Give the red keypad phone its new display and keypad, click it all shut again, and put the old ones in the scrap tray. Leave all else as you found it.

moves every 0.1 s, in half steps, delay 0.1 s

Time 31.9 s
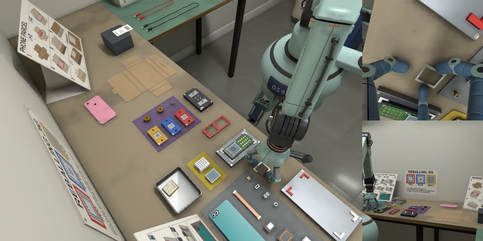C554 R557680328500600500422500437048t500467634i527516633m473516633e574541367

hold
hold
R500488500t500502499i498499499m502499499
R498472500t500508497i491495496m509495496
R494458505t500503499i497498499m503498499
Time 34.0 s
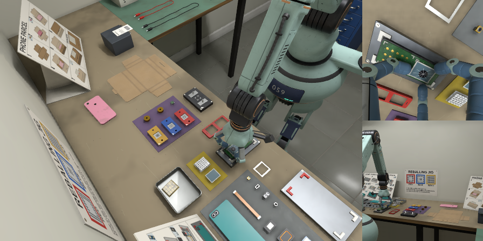C554 R533676342500600500422500438042t500471632i525514633m475514633e563538377

hold
hold
Rt500506500i496498500m504498500
hold
Ri496498500m504498500
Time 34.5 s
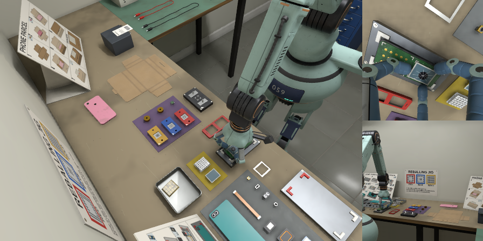C554 R533676342500600500422500438040t500472632i525514632m476514632e563539377

Rt500498500i500500501m501499500
Rt500500499i497498499m502498499
Rt500503498i495497497m505497497
hold
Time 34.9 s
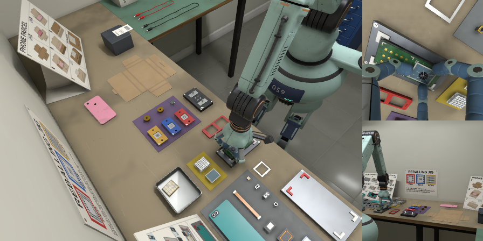C554 R533676342500600500422500438035t500474632i523513632m478513632e563539377

Rm505498498
R500502500i496498498
hold
R500500500
R500498500
R500494500
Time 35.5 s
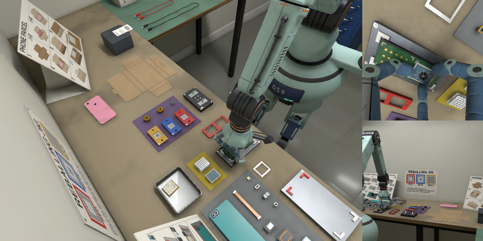C554 R533676342500600500422500438034t500475632i522512632m478512632e563539377

R500490500
R500486500
R500488500
hold
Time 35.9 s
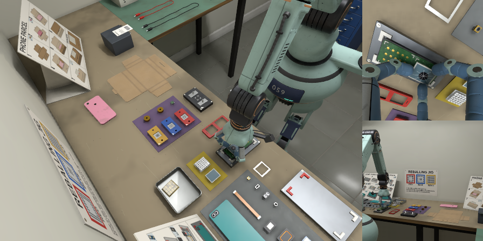C554 R533674342500600500422500438034t500475632i522512632m478512632e564538378

hold
hold
R493480493
R480462484498502498500
R454470464494504497500
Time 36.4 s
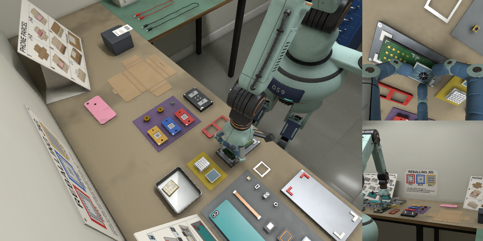C554 R533672341500600500422500438034t500475632i522512632m478512632e564537378

R430488445491506495500
R417498434489508493500
R415500432487508493500
R417500434487508495500
